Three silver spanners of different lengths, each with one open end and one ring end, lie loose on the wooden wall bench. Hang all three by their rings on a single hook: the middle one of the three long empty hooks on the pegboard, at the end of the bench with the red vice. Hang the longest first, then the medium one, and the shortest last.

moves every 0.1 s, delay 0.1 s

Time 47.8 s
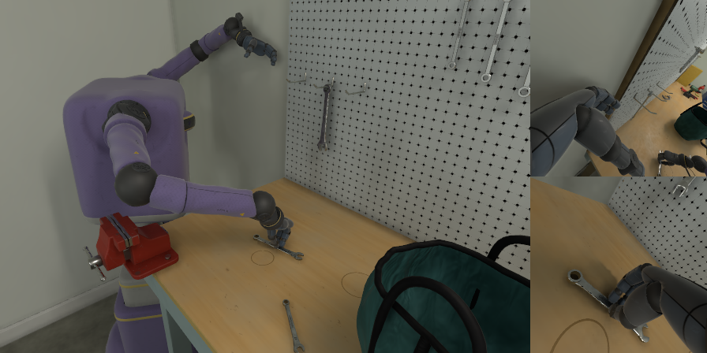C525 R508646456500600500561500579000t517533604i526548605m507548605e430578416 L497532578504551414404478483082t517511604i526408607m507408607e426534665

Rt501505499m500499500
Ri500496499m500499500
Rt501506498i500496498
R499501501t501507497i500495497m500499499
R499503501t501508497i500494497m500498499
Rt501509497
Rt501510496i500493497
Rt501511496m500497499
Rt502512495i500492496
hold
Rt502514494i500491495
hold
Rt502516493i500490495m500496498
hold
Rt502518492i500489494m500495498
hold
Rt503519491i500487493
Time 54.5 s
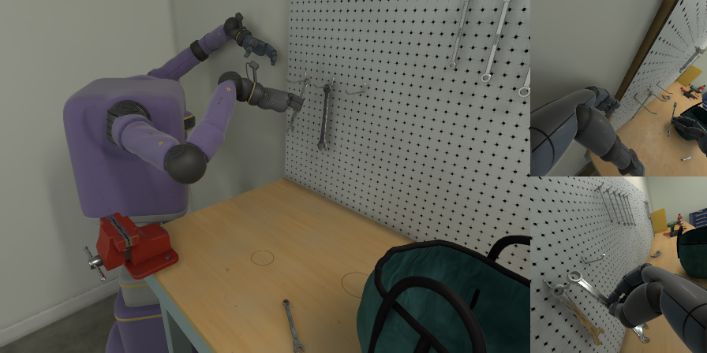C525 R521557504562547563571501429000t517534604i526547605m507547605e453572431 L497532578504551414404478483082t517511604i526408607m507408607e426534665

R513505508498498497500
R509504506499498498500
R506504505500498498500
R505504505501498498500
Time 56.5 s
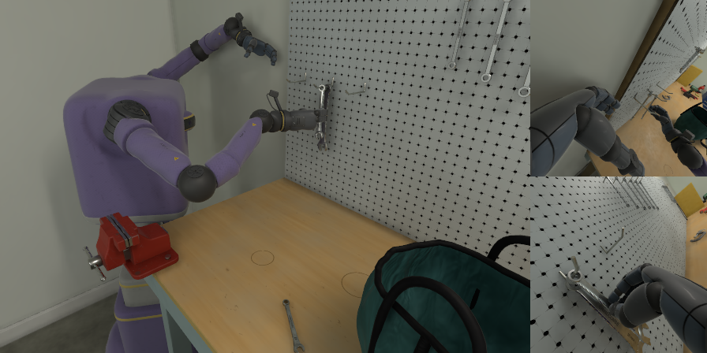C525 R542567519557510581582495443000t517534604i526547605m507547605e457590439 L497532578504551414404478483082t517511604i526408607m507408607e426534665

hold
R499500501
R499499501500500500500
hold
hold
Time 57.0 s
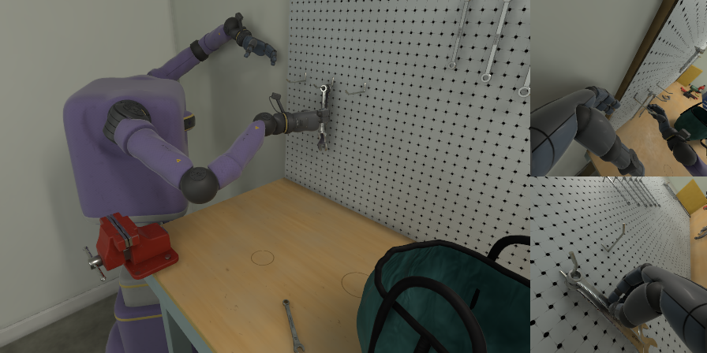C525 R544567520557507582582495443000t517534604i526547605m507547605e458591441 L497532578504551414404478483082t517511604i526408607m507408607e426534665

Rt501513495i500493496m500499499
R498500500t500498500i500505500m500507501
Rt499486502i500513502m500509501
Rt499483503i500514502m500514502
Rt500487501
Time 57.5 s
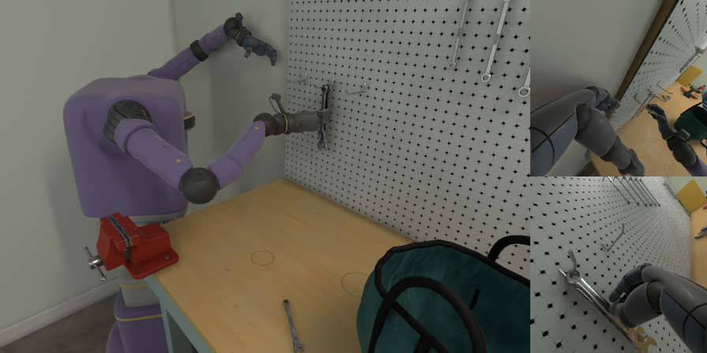C525 R544568520557507582582495443002t517533604i526551605m507551605e458592441 L497532579504551414404478483082t517511604i526408607m507408607e426534665

Rt500494500i500505500m500505500
hold
hold
hold
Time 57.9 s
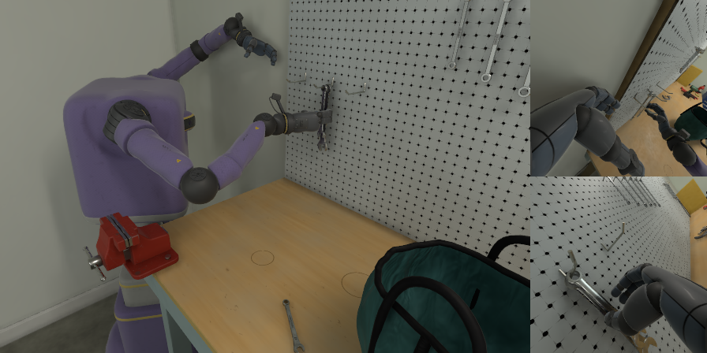C525 R544568520557507582582495443025t517520605i526561606m507561606e457592441 L497532579504551414404478483082t517511604i526408607m507408607e426534665

hold
hold
R497499499
R491499493
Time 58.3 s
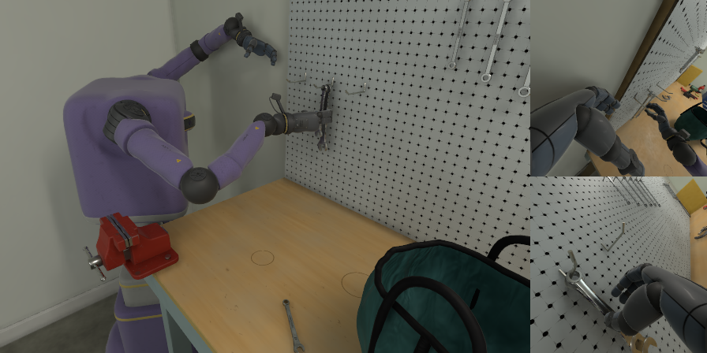C525 R544568520557507582582495443025t517520606i526561606m507561606e458592441 L497532579504551414404478483082t517511604i526408607m507408607e426534665

R484498485
R475498475
R470499467498499500500e469485465
R472504460494497501500e462476461
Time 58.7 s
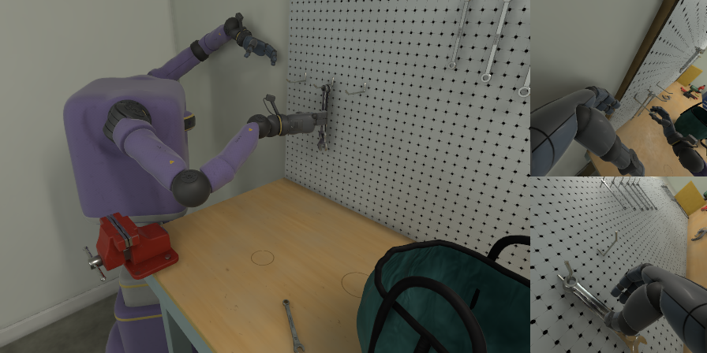C525 R538568514557507582582495443025t517520606i526561606m507561606e452590434 L497532579504551414404478483082t517511604i526408607m507408607e426534665

R477509455490496503500e457469461
R484515453487495504500e457468468
R490518453484494504500e461468476
R493518456484493504500
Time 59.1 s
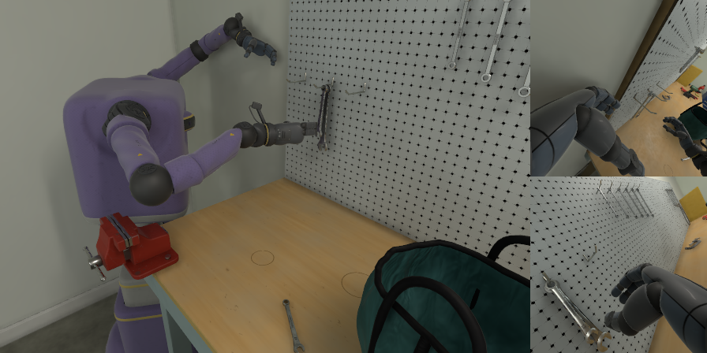C525 R528573495552520583585491449025t517520606i526561606m507561606e434578418 L497532578504551414404478483082t517511604i526408607m507408607e426534665

R494517459485494504500
R495516464486495504500
R495513469488496503500
R494512472489496503500
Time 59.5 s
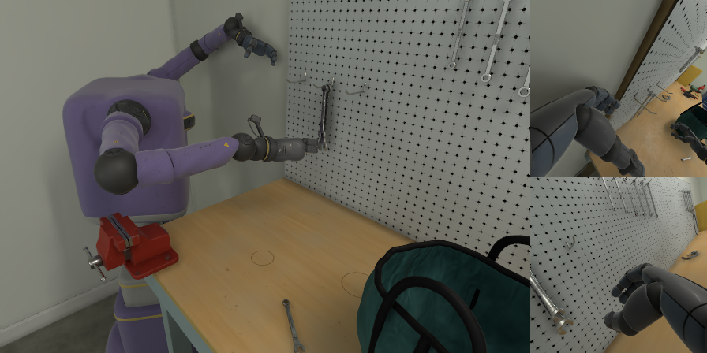C525 R526581477543541580590486459025t517520606i526561606m507561606e421568413 L497532578504551414404478483082t517511604i526408607m507408607e426534665

R494512473490496503500
R495511473490495503500
R495511474489495503500
R494512472488495503500
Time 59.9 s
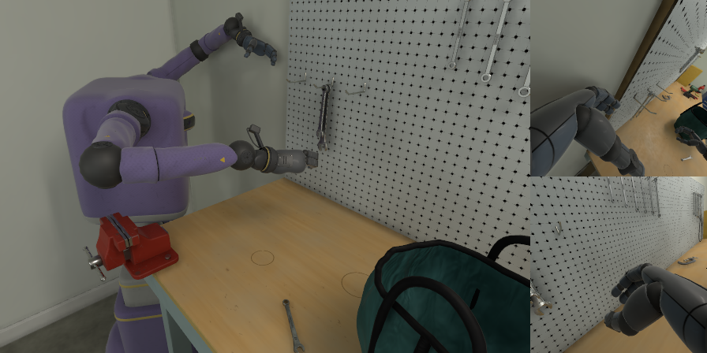C525 R524587465537554576593484466025t517520606i526561606m507561606e416564412 L497532578504551414404478483082t517511604i526408607m507408607e426534665

R493516466487495503500
R493518459484494504500
R492519455483493504500
R492520454482492504500
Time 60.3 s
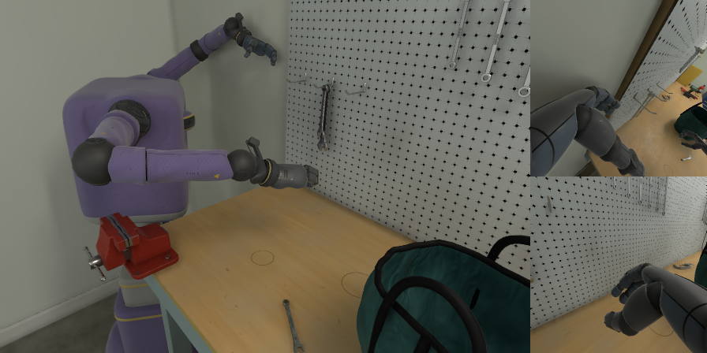C525 R522595449529570566596483476025t517520606i526561606m507561606e414562411 L497532578504551414404478483082t517511604i526408607m507408607e426534665

R492520455482493505500
R493521455482493505500
R492521455482493505500
R492521455482493504500
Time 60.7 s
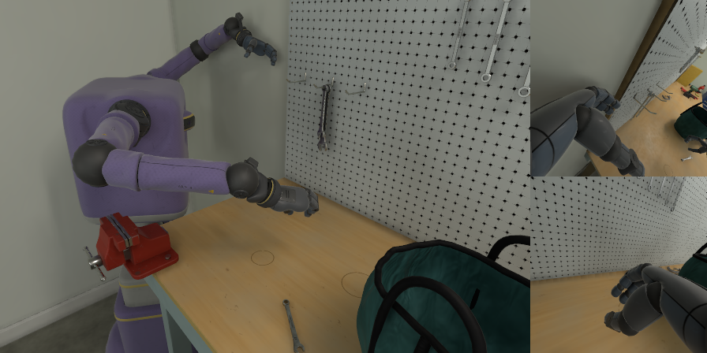C525 R519604429517586548598485491025t517520606i526561606m507561606e414563411 L497532578504551414404478483082t517511604i526408607m507408607e426534665

R493520455483493504500
R493520455483494505500
R492521455482494505500
R492522457482494504500
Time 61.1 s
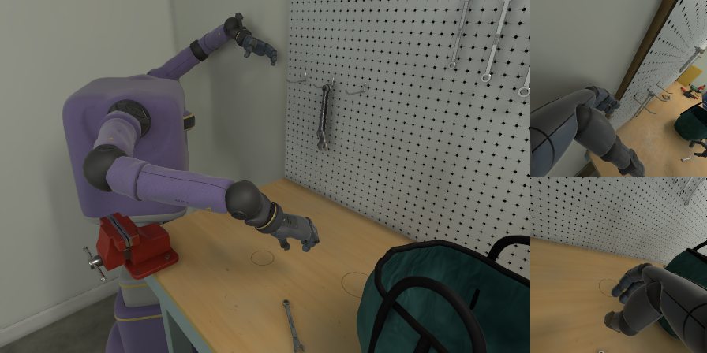C525 R516614408507596526600491504025t517520606i526561606m507561606e419567412 L497532578504551414404478483082t517511604i526408607m507408607e426534665

R493525463485494503500
R495529471488495503500
R496533481492497502500
R498535491496499501500
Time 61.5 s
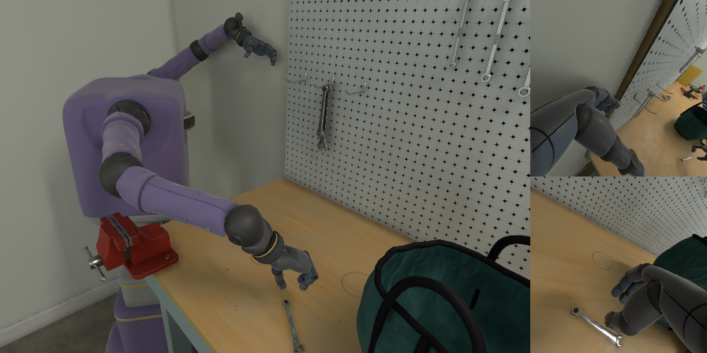C525 R514626391501600505599499513025t517520606i526561606m507561606e425572414 L497532578504551414404478483082t517511604i526408607m507408607e426534665

R498531497
R498525501499500500500
R498514502
R499503501
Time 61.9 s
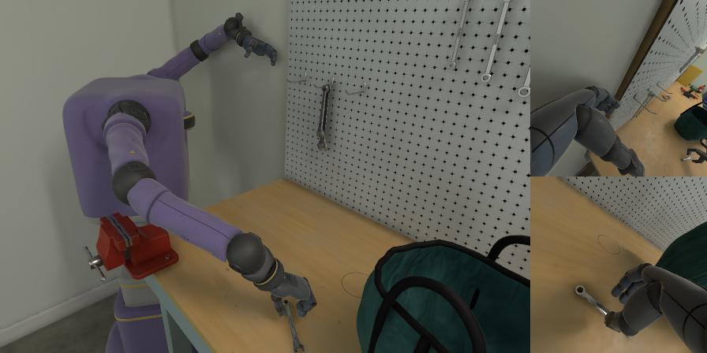C525 R513640388500600501599500515025t517520606i526561606m507561606e428578416 L497532578504551414404478483082t517511604i526408607m507408607e426534665

hold
hold
hold
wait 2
R499497502
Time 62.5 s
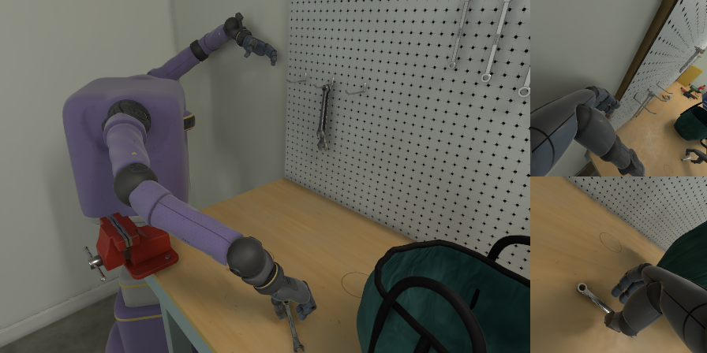C525 R513642388500600501599500514025t517520606i526561606m507561606e429578416 L497532578504551414404478483082t517511604i526408607m507408607e426534665

hold
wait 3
R498500500500501500500
R498502499500502500500
R498504498500503500500
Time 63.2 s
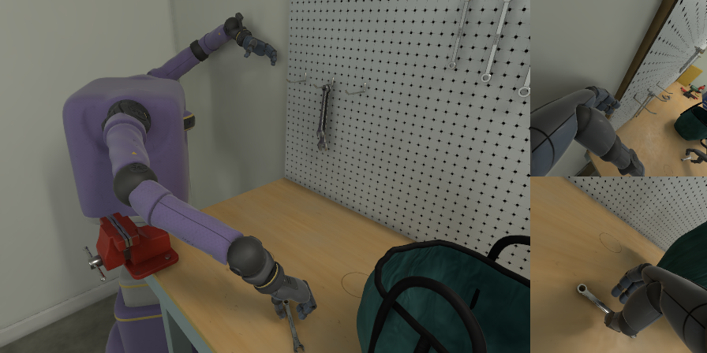C525 R513642388500600501599500514025t517520606i526561606m507561606e429578416 L497532578504551414404478483082t517511604i526408607m507408607e426534665

R499503499
R499503500
R499503500500501499500
R498503500
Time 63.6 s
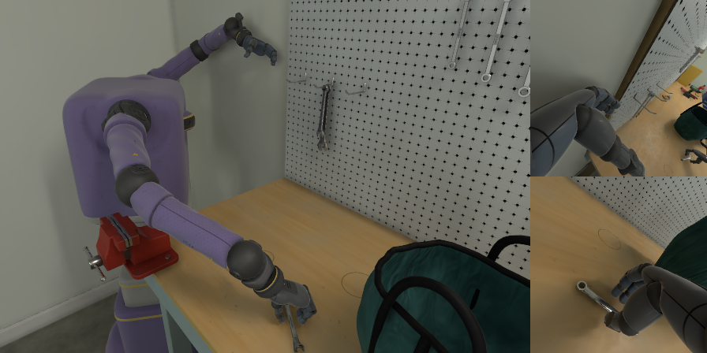C525 R513644388500600501599500511025t517520606i526561606m507561606e430579417 L497532578504551414404478483082t517511604i526408607m507408607e426534665

R498503501
R499503501
R499503501
R499503501
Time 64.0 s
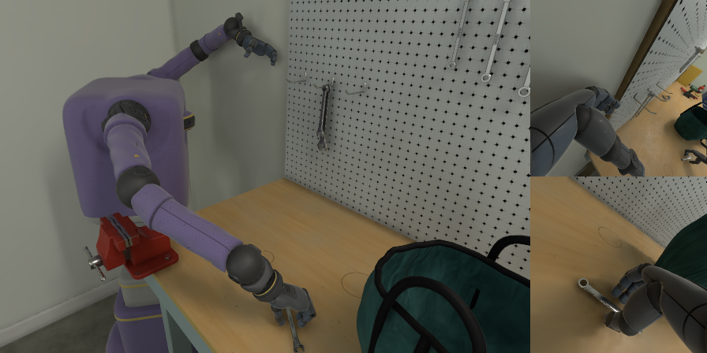C525 R513646387500600501599500510025t517520606i526561606m507561606e430580417 L497532578504551414404478483082t517511604i526408607m507408607e426534665

R498503501
R498498501
hold
hold
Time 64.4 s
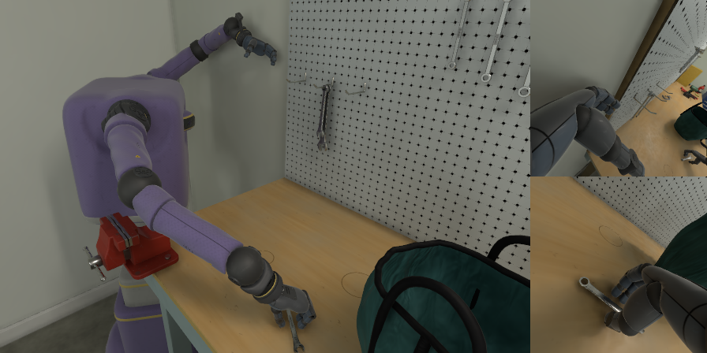C525 R513647388500600501599500510025t517520605i526561606m507561606e430581417 L497532578504551414404478483082t517511604i526408607m507408607e426534665

hold
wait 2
R499498501t500504500i500497500m500497500
Rt500505500i500495500m500495500
R500499501t500505500
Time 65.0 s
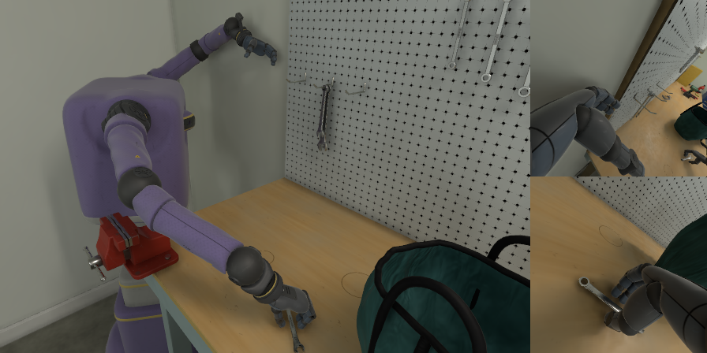C525 R513647387500600501599500510023t517521606i526559606m507559606e430581417 L497532578504551414404478483082t517511604i526408607m507408607e426534665

Rt500504500i500495500m500495500
R499500502t500504500i500496500m500496500
Rt500505500i500495500m500495500
Rt500505500i500495500m500495500
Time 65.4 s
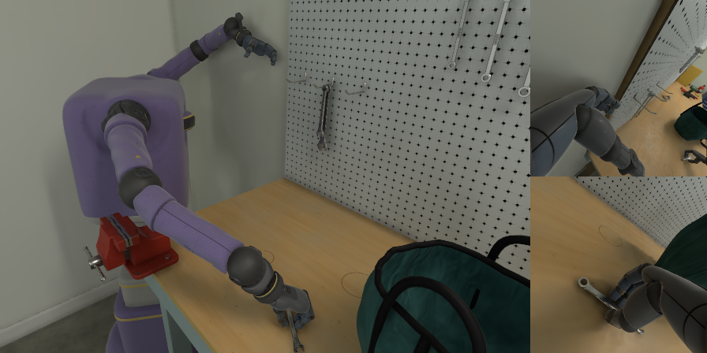C525 R514647387500600501599500510014t516524606i526554606m507554606e431581417 L497532578504551414404478483082t517511604i526408607m507408607e426534665

R499501501t500506499i500495500m500495500
Rt500507499i500495500m500495500
Ri500495500m500495500
Rt500504500i500495500m500495500
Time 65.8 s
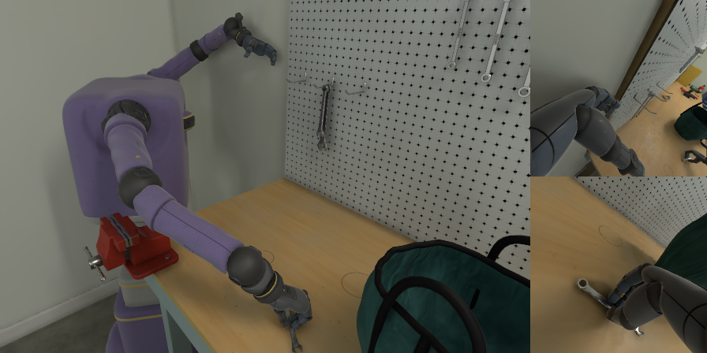C525 R514647387500600501599500510004t516528606i526548606m507548606e431581417 L497532578504551414404478483082t517511604i526408607m507408607e426534665

Rt501507498i500497498m500499499
hold
Rt501510497i500496498m500497499
Ri500495499
Ri500495499
hold
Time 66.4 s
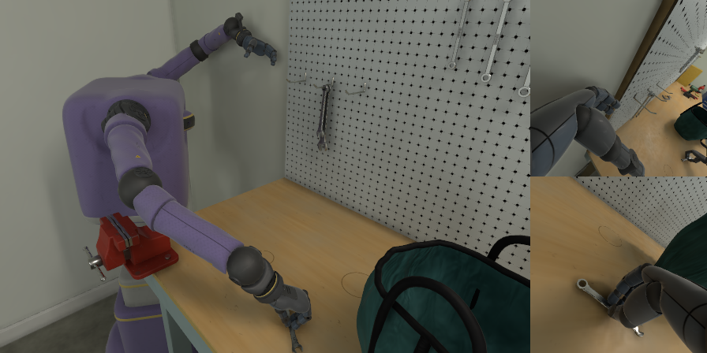C525 R514647387501600501599499510000t517533605i526545606m507545606e431581417 L497532578504551414404478483082t517511604i526408607m507408607e426534665

Rt501506498i500496498m500498499
hold
Rt501508498i500495498
Rt501509497i500495497m500498499
hold
Rt501511496i500493496
hold
Rt502513495i500492496m500496498
hold
Rt502515494i500491495
hold
Rt502516493i500490494m500495497
Rt502517493i500489494
Rt502518492m500494497
Rt502519491i500488493
hold
Rt503521491i500487493m500493497
Rt503521490i500486492
Rt503522489m500493496
Rt503523489i500485491m500492496
R498499501
R498497501
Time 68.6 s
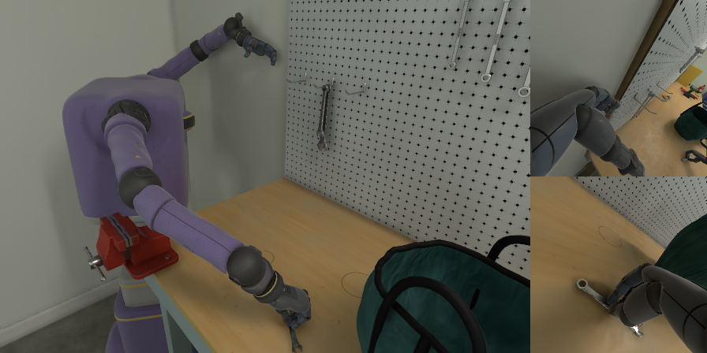C525 R514647387501600501599499510000t517534605i526544606m507544606e431581417 L497532578504551414404478483082t517511604i526408607m507408607e426534665

R499494501
R498490501
R498483501
R498477503
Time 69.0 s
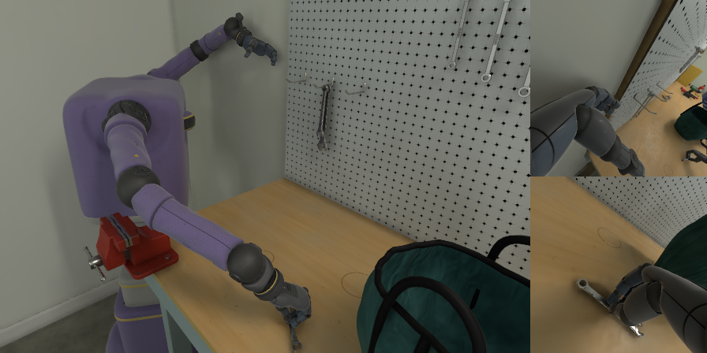C525 R514644387500600501599500510000t517535605i526544606m507544606e430580417 L497532578504551414404478483082t517511604i526408607m507408607e426534665

R499470510502502499500
R498466518504504498500
R497465529507506497500
R497466539510508496500
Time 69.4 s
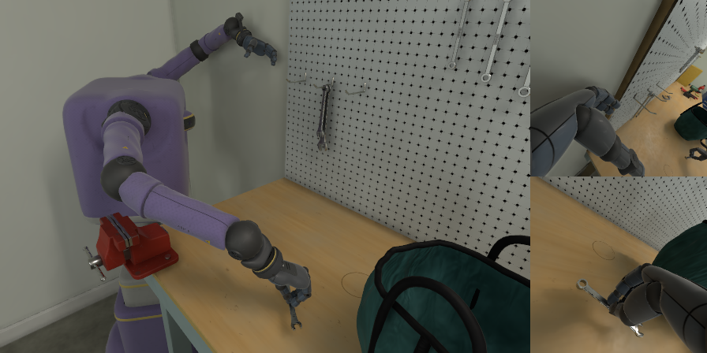C525 R514632393502600505600498506000t517535605i526544606m507544606e424573414 L497532578504551414404478483082t517511604i526408607m507408607e426534665

R497468544511509496500
R497469545511509496500
R497469545511509495500
R497469545511509495500
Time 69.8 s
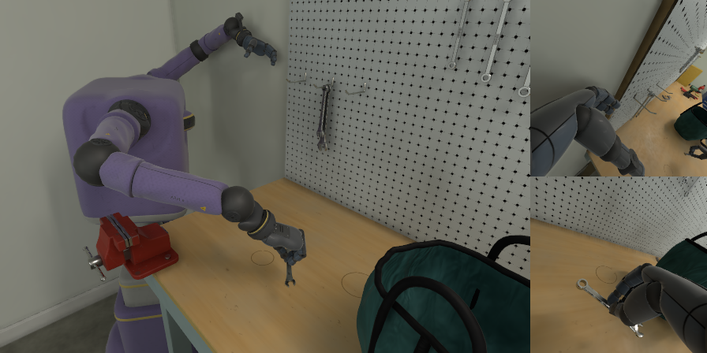C525 R513619411509598520599492493000t517535605i526544606m507544606e415563411 L497532578504551414404478483082t517511604i526408607m507408607e426534665

R497469544511509496500
R497469544511510496500e490489500
R497469545511510496500
R497469544512509495500
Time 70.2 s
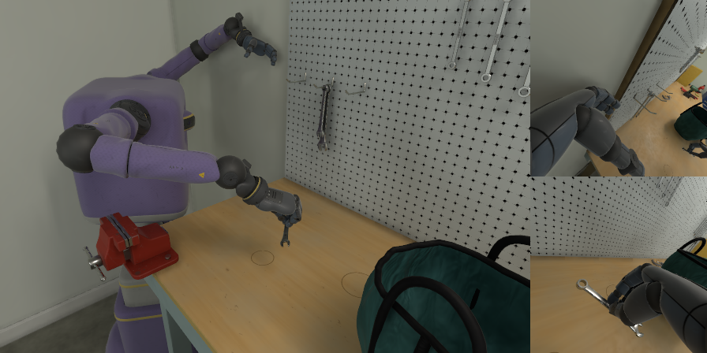C525 R512606431519593532597488478000t517535605i526544606m507544606e408555411 L497532578504551414404478483082t517511604i526408607m507408607e426534665

R497469544512509495500
R497469545511510496500
R497470545511510496500
R497469545512510495500
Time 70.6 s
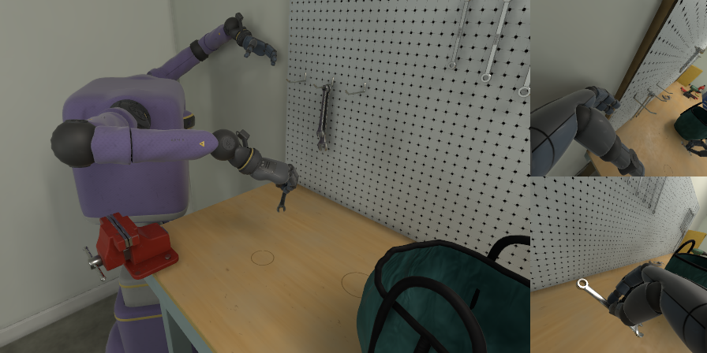C525 R512593450530585543592487463000t517535605i526544606m507544606e406553411 L497532578504551414404478483082t517511604i526408607m507408607e426534665

R497469544512509495500
R497469545512509496500
R497470546511509496500
R497470546511509496500
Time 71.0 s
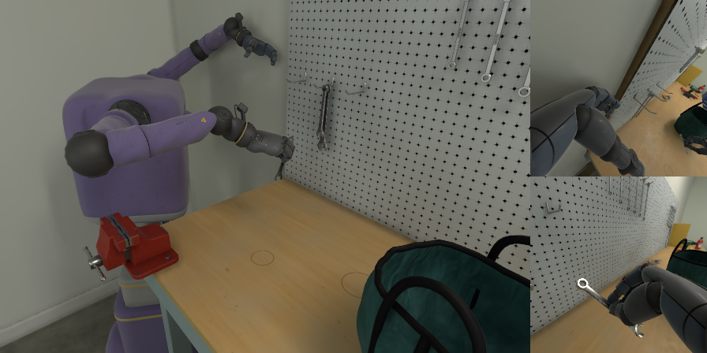C525 R511580469541575552585489449000t517535605i526544606m507544606e412558411 L497532578504551414404478483082t517511604i526408607m507408607e426534665

R497470545511509496500
R498470544511510496500
R504469543512510495500e564532534
R512469540511510495500e563520542
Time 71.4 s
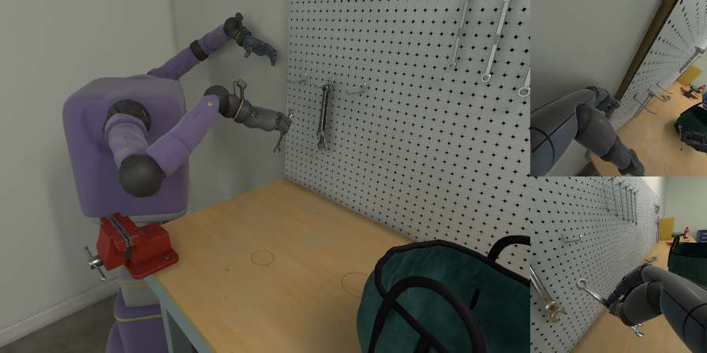C525 R511568488553563556576493436000t517535605i526544606m507544606e432573417 L497532578504551414404478483082t517511604i526408607m507408607e426533665

R519470535510509496500e556509545
R522472529509508497500
R519478521507506497500
R514484515506504498500
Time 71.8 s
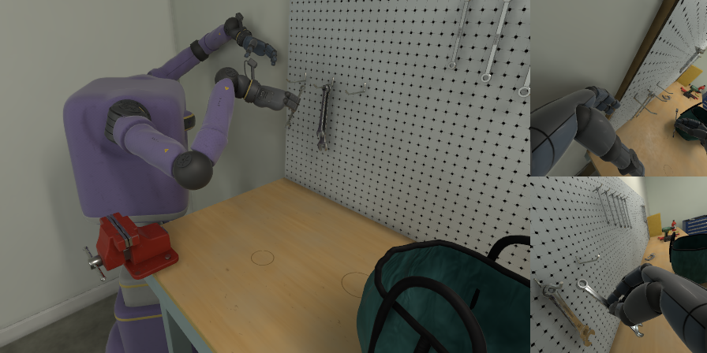C525 R520555502564551557567499426000t517535605i526544606m507544606e456578435 L497532579504551414404478483082t517511604i526408607m507408607e426533665

R507491508503503499500
R501496502501501499500
hold
hold
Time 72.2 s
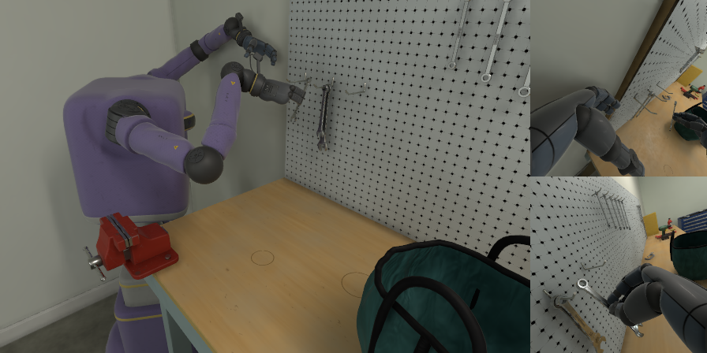C525 R524552504567548557565501424000t517535605i526544606m507544606e461578441 L497532579504551414404478483082t517511604i526408607m507408607e426533665

hold
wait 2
R499499499
hold
R498499499
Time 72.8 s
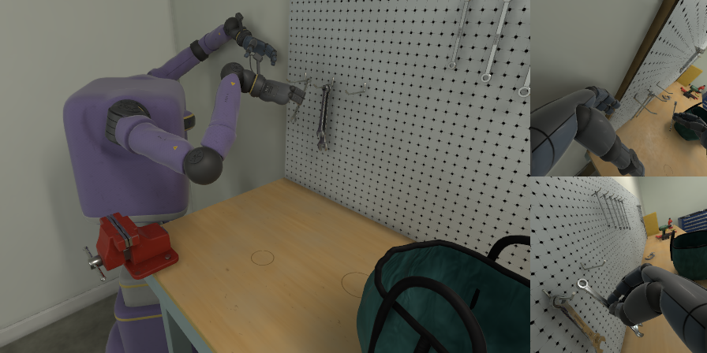C525 R524552504566548557565501424000t517535605i526544606m507544606e461578441 L497532579504551414404478483082t517511604i526408607m507408607e426533665

R498499500
hold
R501500503499500500500
R506503508497499499500
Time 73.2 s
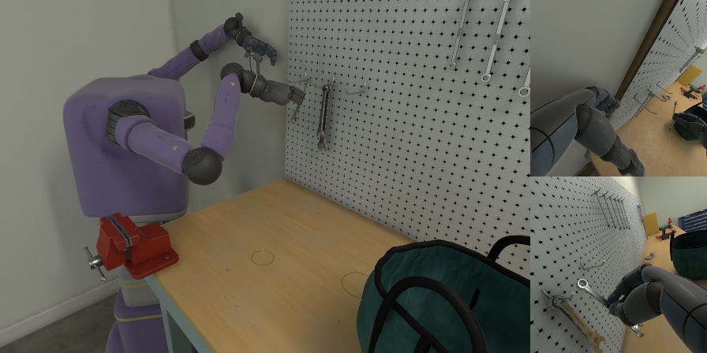C525 R524552504566548557565501424000t517535605i526544606m507544606e461578440 L497532578504551414404478483082t517511604i526408607m507408607e426533665

R509505510497498498500
R508505509
R506505507500500499500
R504505506500500498500
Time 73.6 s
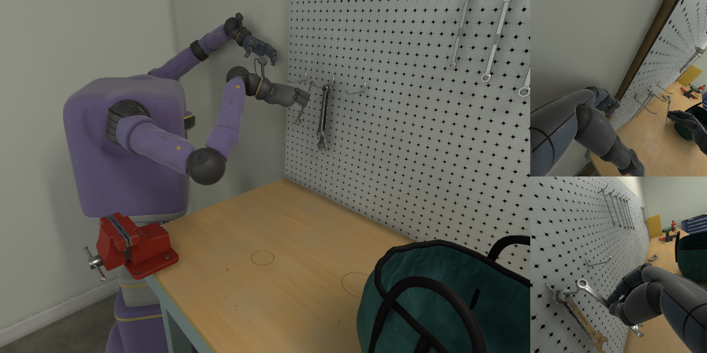C525 R528555508566549557566498425000t517535605i526544606m507544606e462579443 L497532579504551414404478483082t517511604i526408607m507408607e426534665

R504505506501500497500
R504504505503500496500
R504504505504500496500
R504505505504500495500
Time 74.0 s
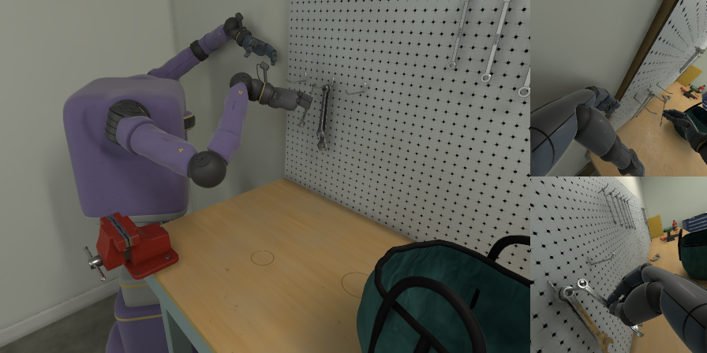C525 R530557510568544558566497425000t517535605i526544606m507544606e463582444 L497532579504551414404478483082t517511604i526408607m507408607e426533665

R505505505504500495500
R505505505505500494500
R505504505505500494500
R504504506505500494500e498508500
